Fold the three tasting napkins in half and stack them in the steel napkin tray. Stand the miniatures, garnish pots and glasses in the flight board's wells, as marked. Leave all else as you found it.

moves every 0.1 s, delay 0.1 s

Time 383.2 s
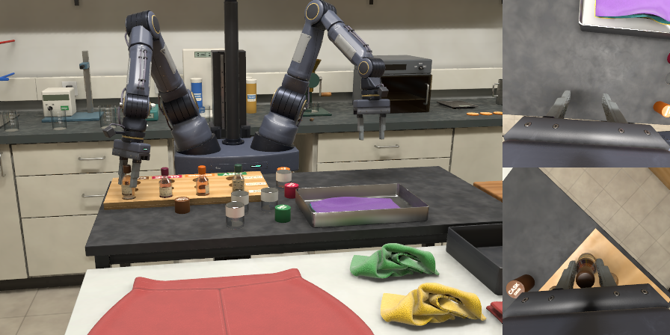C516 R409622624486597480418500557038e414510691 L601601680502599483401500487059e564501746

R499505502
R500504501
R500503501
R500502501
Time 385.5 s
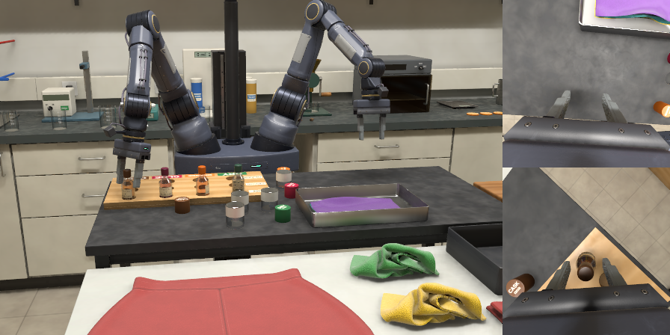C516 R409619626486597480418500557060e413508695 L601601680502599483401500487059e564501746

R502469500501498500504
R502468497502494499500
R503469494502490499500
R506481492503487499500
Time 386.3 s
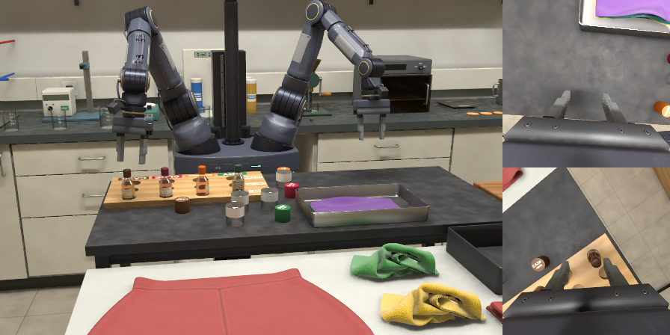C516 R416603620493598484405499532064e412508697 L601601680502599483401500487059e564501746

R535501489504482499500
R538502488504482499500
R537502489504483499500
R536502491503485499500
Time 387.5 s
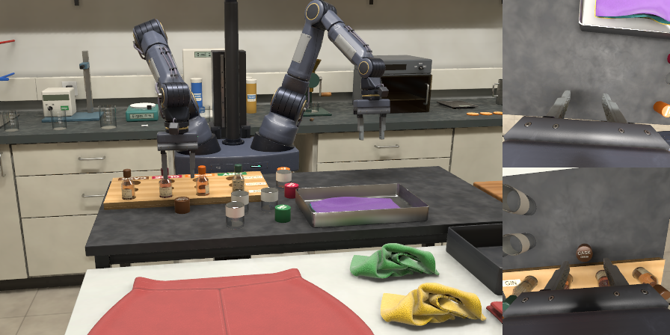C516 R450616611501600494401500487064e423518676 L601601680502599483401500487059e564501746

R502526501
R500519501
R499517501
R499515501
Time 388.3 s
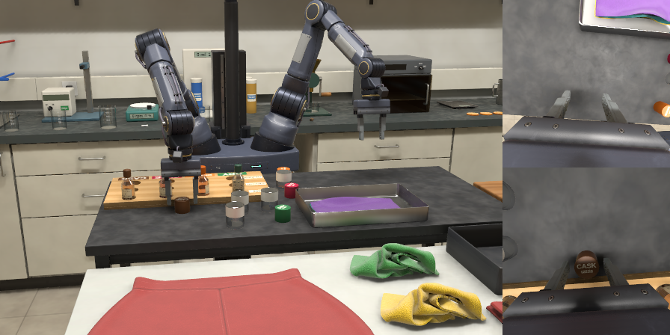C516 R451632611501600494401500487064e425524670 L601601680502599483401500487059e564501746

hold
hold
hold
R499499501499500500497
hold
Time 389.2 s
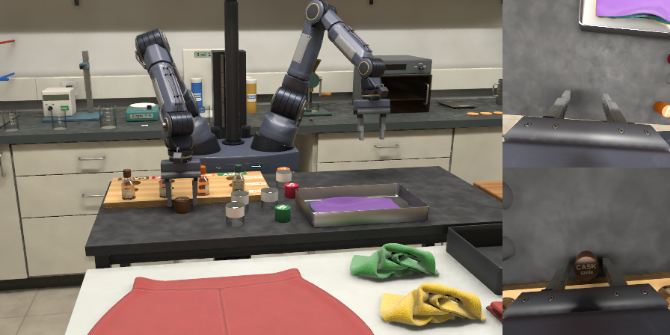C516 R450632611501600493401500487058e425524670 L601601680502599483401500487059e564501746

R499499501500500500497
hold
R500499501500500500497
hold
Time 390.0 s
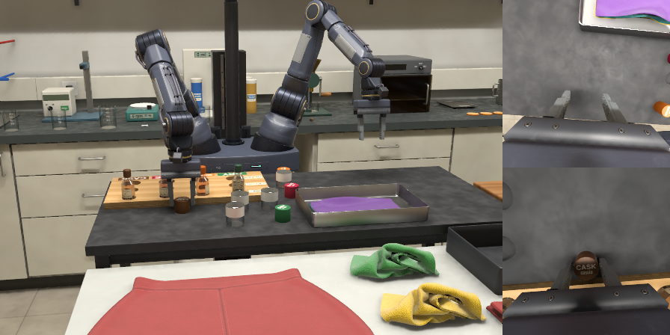C516 R450632611501600493401500487049e425524671 L601601680502599483401500487059e564501746

R500500501500500500497
hold
R500500501500500499497
hold
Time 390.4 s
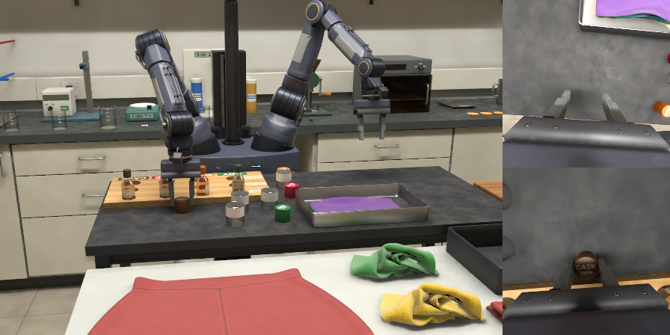C516 R450632611500600493401500487043e425524670 L601601680502599483401500487059e564501746

R500500501500500500497
hold
hold
hold
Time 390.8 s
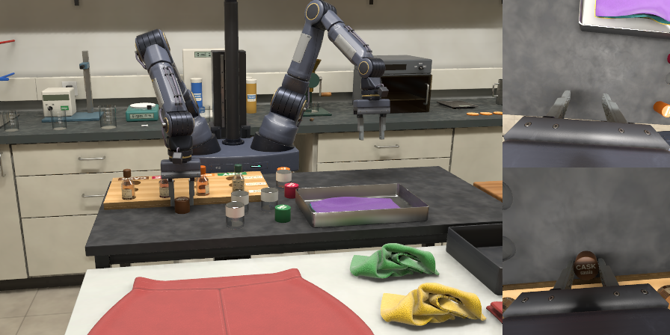C516 R450632611501600493401500487043e425524670 L601601680502599483401500487059e564501746

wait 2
R499492501
R499483501
R499475500
R499470500
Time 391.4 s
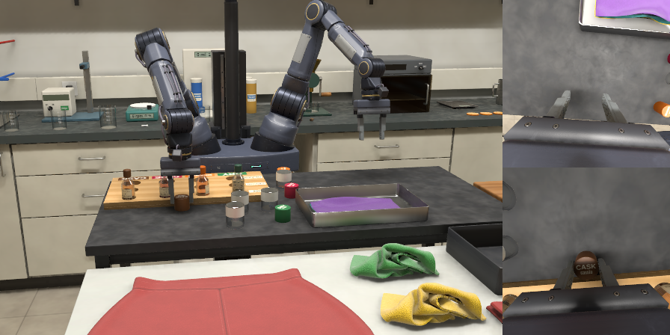C516 R450628611501600493401500487043e424521673 L601601680502599483401500487059e564501746

R499468501
R498466501
R495463503
R491460506
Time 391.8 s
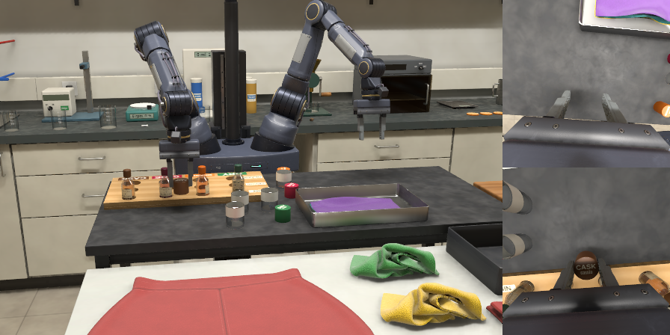C516 R450616611501600493401500487043e423517678 L601601680502599483401500487059e564501746

R486463510
R483469513
R478482515
R473493518
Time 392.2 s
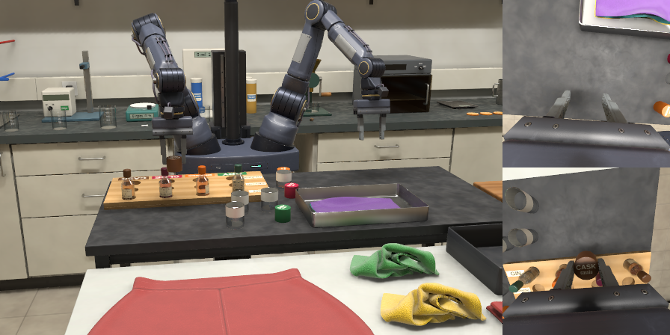C516 R444599615501600493401500487043e418510689 L601601680502599483401500487059e564501746

R467499523
R463500527
R460500529
R459500529
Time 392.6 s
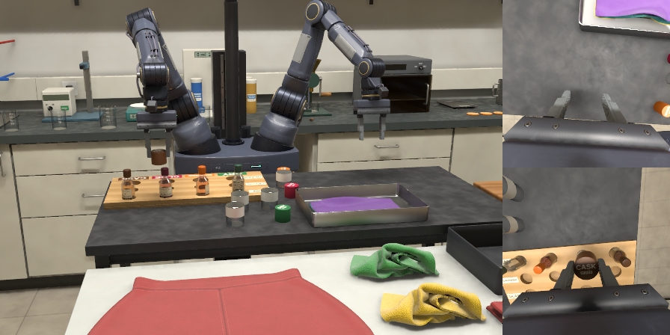C516 R429599625501600493401500487043e411506700 L601601680502599483401500487059e564501746

R461500528
R466500526
R474503522
R481509517
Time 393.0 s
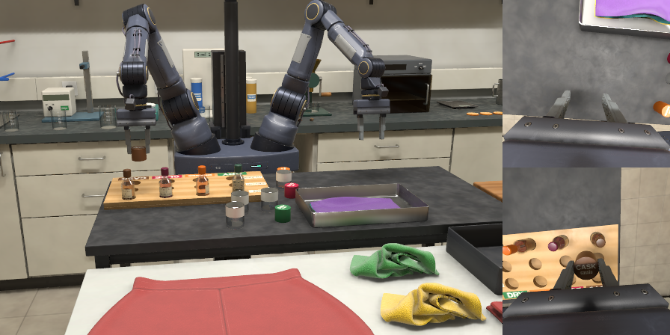C516 R413599637501600493401500487043e408504711 L601601680502599483401500487059e564501746

R484521514
R487532512
R491536510
R494532507
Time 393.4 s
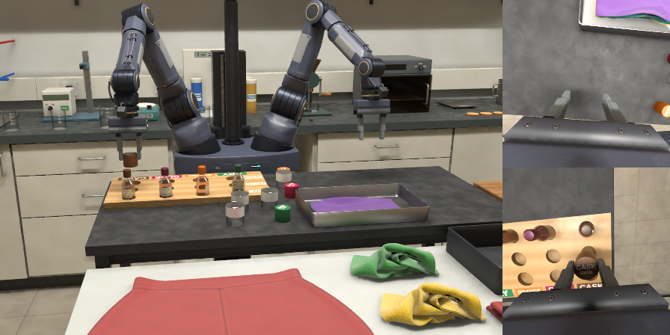C516 R407610642501600493401500487043e406505708 L601601680502599483401500487059e564501746

R497526504
R499520502
R500516501
R500514501
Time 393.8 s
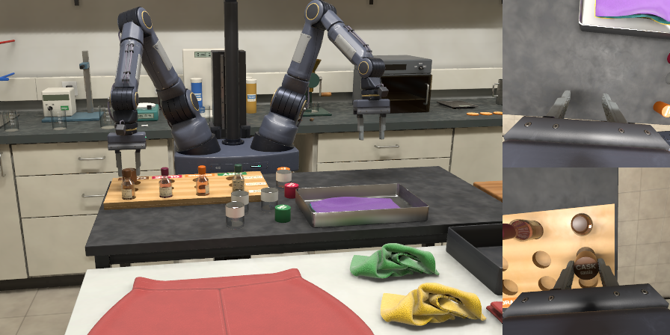C516 R406621643501600493401500487043e406508702 L601601680502599483401500487059e564501746

R500510501
R500506501
R500503501
hold
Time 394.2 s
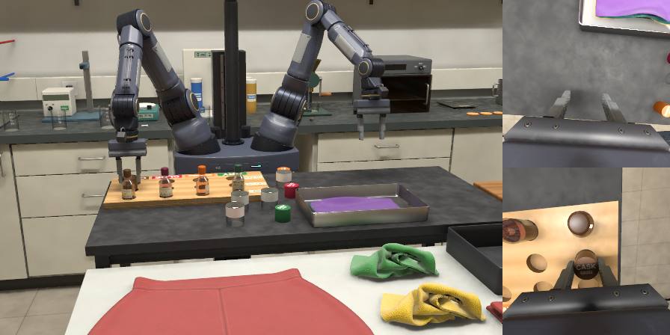C516 R406625643501600493401500487043e405509700 L601601680502599483401500487059e564501746

hold
hold
R500500501
R500501500
R500503501
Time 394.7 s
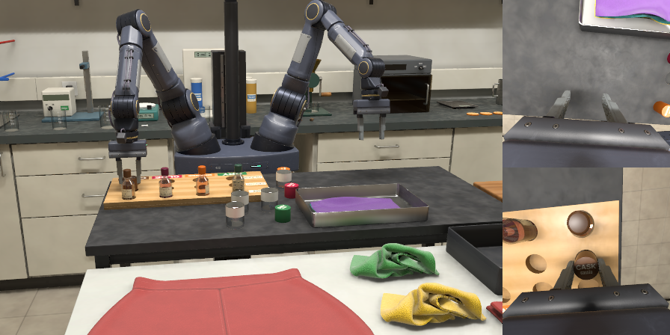C516 R406626643501600493401500487043e405509700 L601601680502599483401500487059e564501746

R500504501
R500505501
R500505501
R500504501
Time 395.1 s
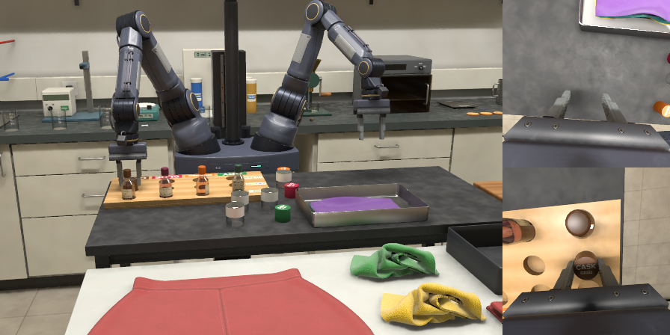C516 R406628643501600493401500487043e405510698 L601601680502599483401500487059e564501746

R500504501
R500503501
R500502501
hold
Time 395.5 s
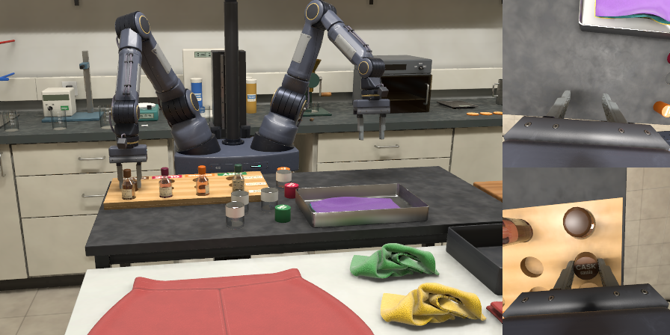C516 R406629643501600493401500487043e405510697 L601601680502599483401500487059e564501746

hold
hold
R500499501500500500521
hold
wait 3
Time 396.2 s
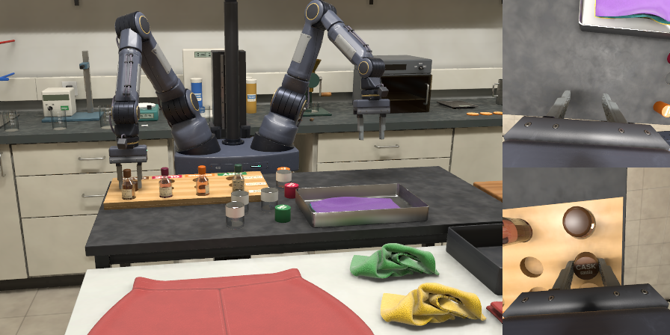C516 R406630643501600493401500487060e405510697 L601601680502599483401500487059e564501746

hold
hold
hold
R500493501
R500486502
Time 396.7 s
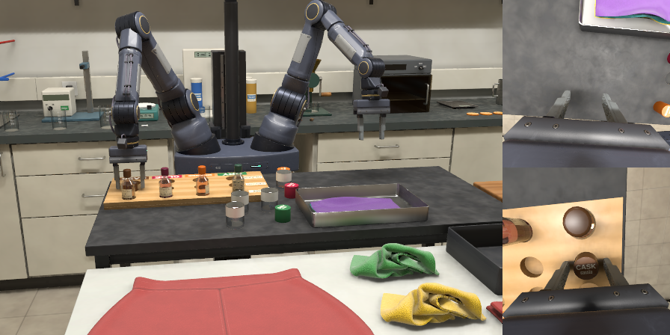C516 R406629643501600493401500487064e405510697 L601601680502599483401500487059e564501746

R500481503
R502479505
R513478508
R527479513
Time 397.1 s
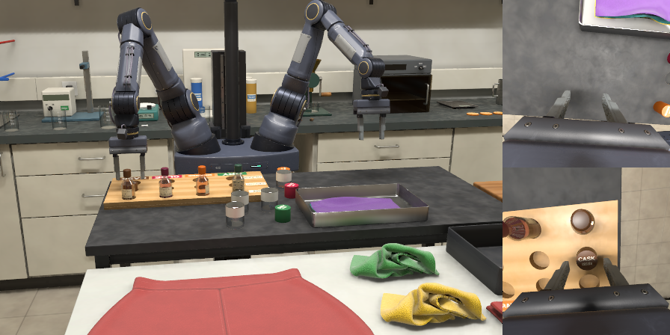C516 R409620645501600493401500487064e406506705 L601601680502599483401500487059e564501746

R538483513
R545489511
R549494509500499500500
R551495508499497499500
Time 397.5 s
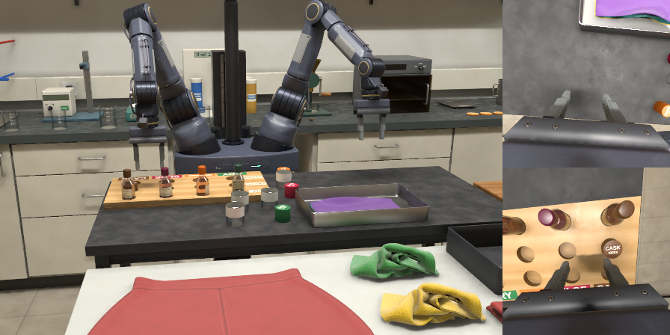C516 R427615649500600493401499487064e410504709 L601601680502599483401500487059e564501746

R551496507498496499500
R552496507498496499500
R554497507499496499500
R555497507498495499500e514502484
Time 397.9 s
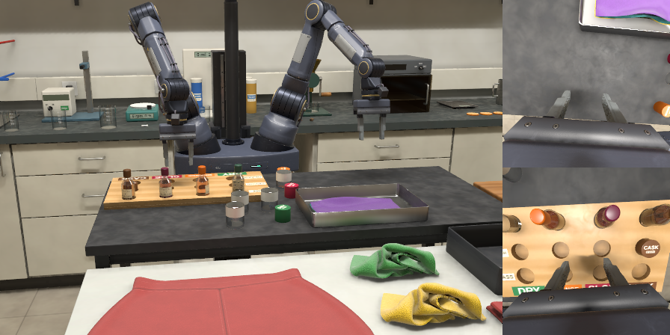C516 R449614652502600491402500481064e415503706 L601601680502599483401500487059e564501746

R556497507498495499500
R554498506498495499500
R554498506498495499500
R554498506498496499500
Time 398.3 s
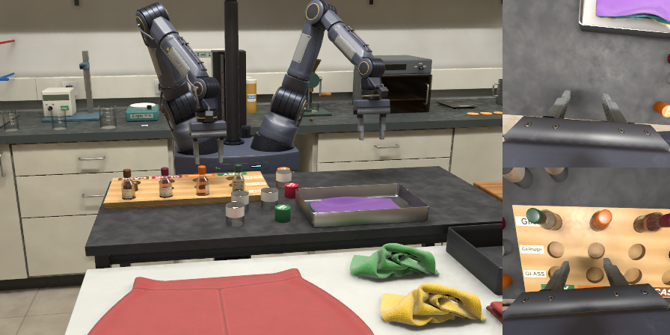C516 R473613654503599488404500474064e424504698 L601601680502599483401500487059e564501746

R552498506499497499500
R549499505499498499500
R548500504499498499500
R548500501
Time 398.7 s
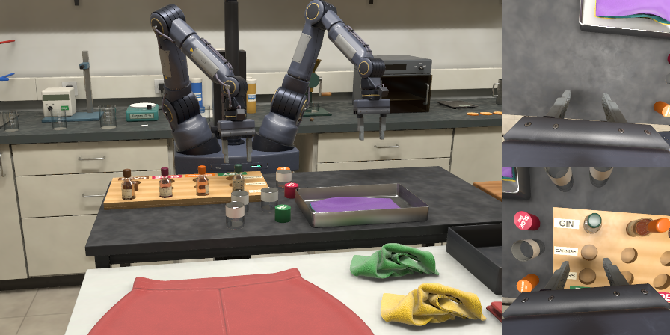C516 R495613656504599486405500470064e438506692 L601601680502599483401500487059e564501746

R548501494
R549501487
R548503482
R545504480500500500500
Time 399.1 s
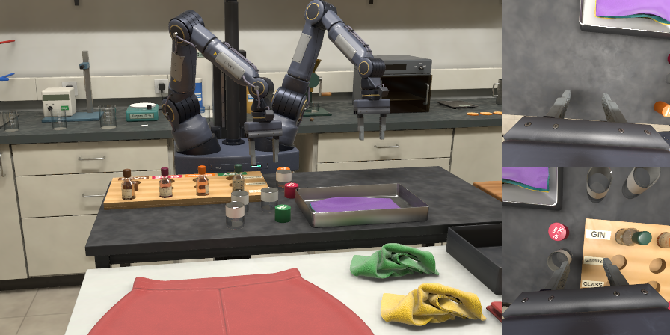C516 R516613651504599487405500470064e454512685 L601601680502599483401500487059e564501746

R537505481
R528507483
R519514487
R513520491
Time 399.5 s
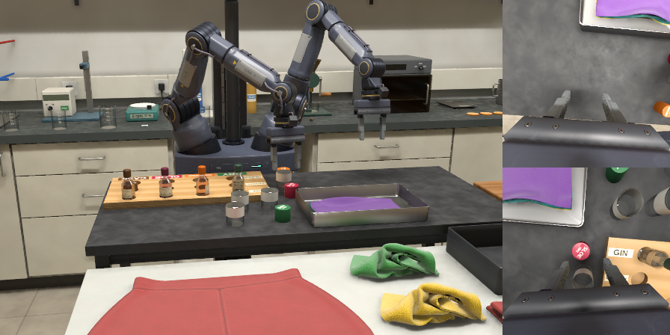C516 R530618644503599487405499470064e465521680 L601601680502598483401500487059e564501746

R507523494
R503523497
R500521499
R499518500
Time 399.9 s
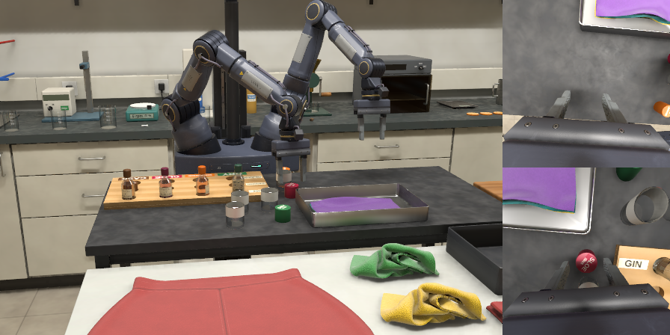C516 R532628642504599487405500470064e470526677 L601601680502599483401500487059e564501746

R499513501
R499509501
R499504501
hold
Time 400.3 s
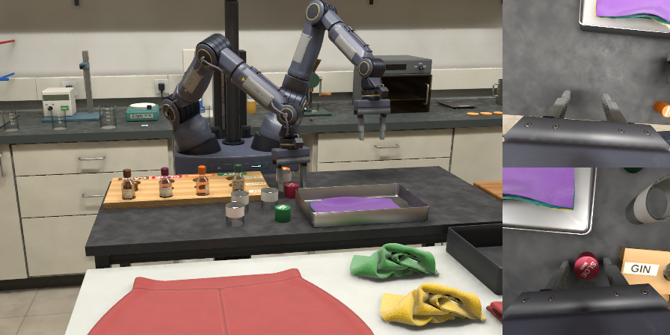C516 R532632642504599487405500470064e472528676 L601601680502599483401500487059e564501746

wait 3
R499499501500500500497
R498499500
hold
hold
R499499501
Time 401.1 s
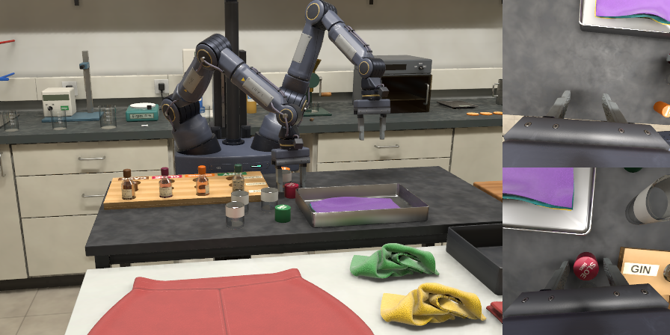C516 R532632642504599487405500470061e472528676 L601601680502599483401500487059e564501746

R499499501500500500497
hold
R499499501500500499497
hold
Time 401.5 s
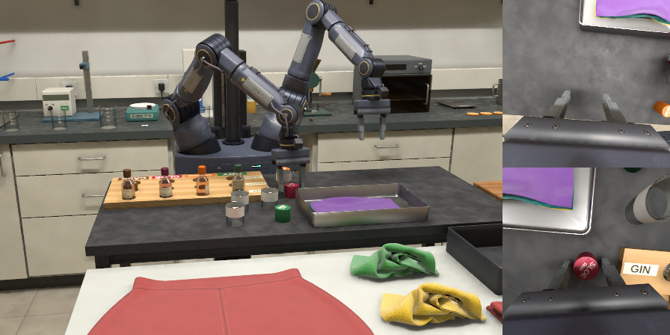C516 R532632642504599487405500470055e471528676 L601601680502599483401500487059e564501746

R499499501500500500497
hold
R499499501500500500497
hold
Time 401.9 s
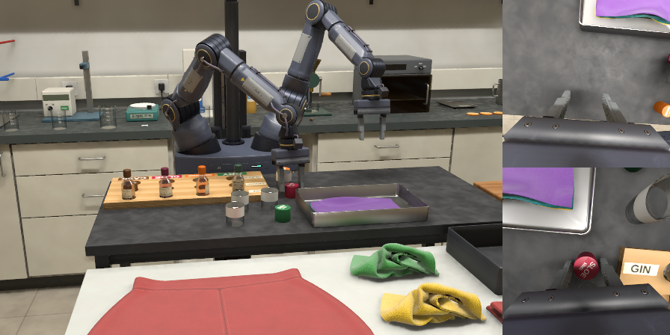C516 R532632642504599487405500470052e471528676 L601601680502599483401500487059e564501746

R499499500499500500497
hold
R499500501500500500497
hold
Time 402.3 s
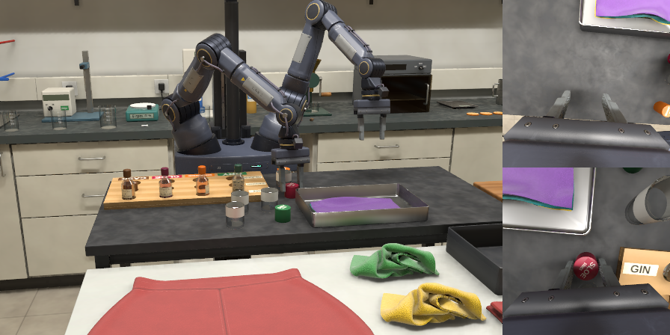C516 R532632642504599486405500470043e472528676 L601601680502599483401500487059e564501746

R499500501500500500497
hold
R499500501500500500497
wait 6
R499492501
R499484501e492496500
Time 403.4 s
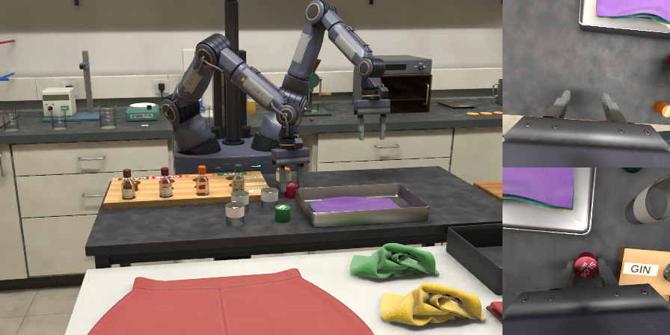C516 R532631642504599487405499470042e471528676 L601601680502599483401500487059e564501746

R499477500e490493502
R498475500
R498473501
R496474504
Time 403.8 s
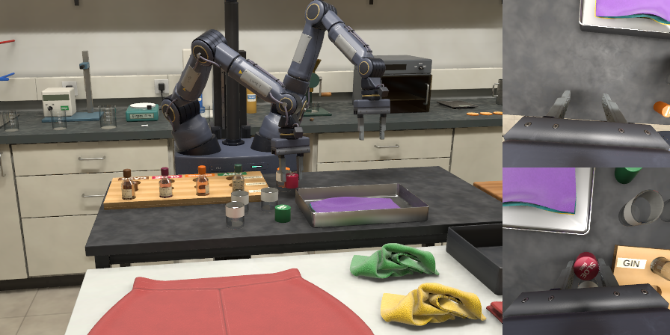C516 R532621642504599487405500470042e467524678 L601601680502599483401500487059e564501746

R488474509
R479476515
R473482518
R469491519
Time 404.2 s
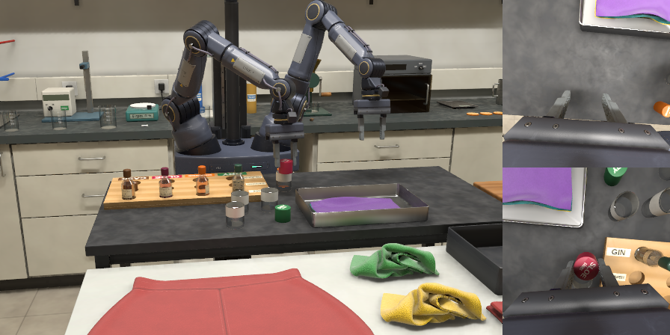C516 R524612647504599486405500470042e459516683 L601601680502599483401500487059e564501746

R466497519
R462499519
R459499518
R457499515
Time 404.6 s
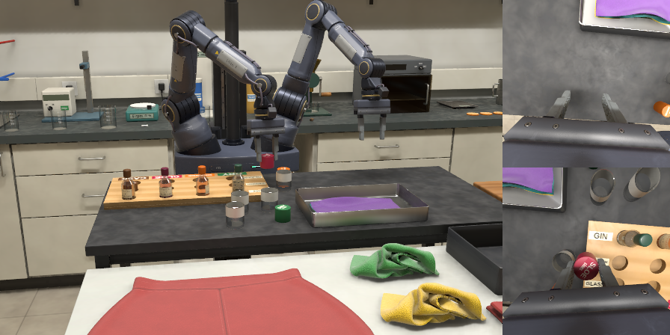C516 R509611655504599486405500470042e447509689 L601601680502599483401500487059e564501746

R457500509
R456500503
R455500498500501500500
R453501495500502500500
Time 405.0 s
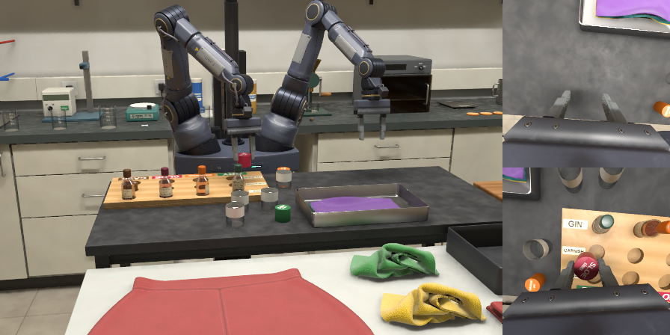C516 R491611656504599486404500470042e434505695 L601601680502599483401500487059e564501746

R448502494500504500500
R445503493500505500500
R444504492500505500500
R446505492500505500500
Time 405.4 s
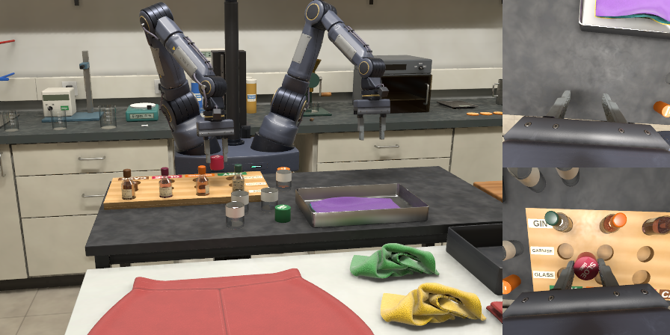C516 R468613653504599486403500477042e422504701 L601601680502599483401500487059e564501746

R448506493500506501500
R450506493500506501500
R457506493500505500500
R462507494500504500500
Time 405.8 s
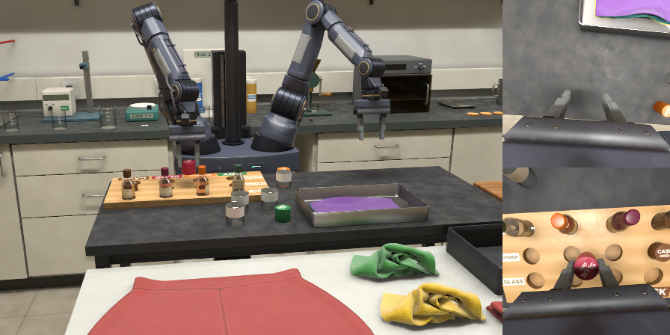C516 R447616649503599486401500484042e414504705 L601601680502599483401500487059e564501746

R471507496
R480507497500501500500
R485508498
R488510498500501501500
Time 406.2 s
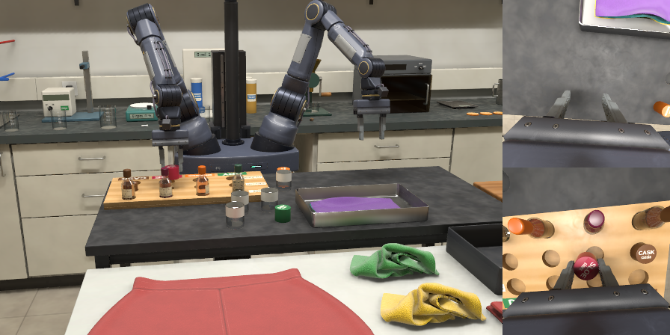C516 R437619648503599486401501487042e412505705 L601601680502599483401500487059e564501746

R491511498
R493511498
R495509498
R496506499
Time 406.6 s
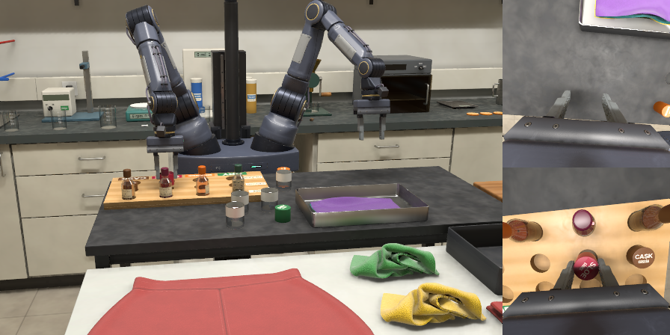C516 R434624646502599486401500487042e412506701 L601601680502599483401500487059e564501746

R498503500
hold
hold
R500500502
R501501502
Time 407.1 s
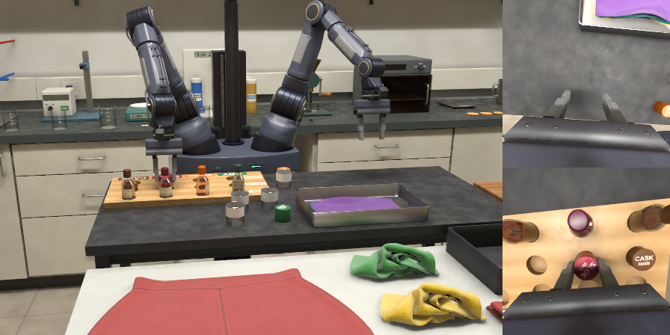C516 R434625646501599486401500487042e412506700 L601601680502599483401500487059e564501746

R501503501
R500504501
R499505501
R499505501
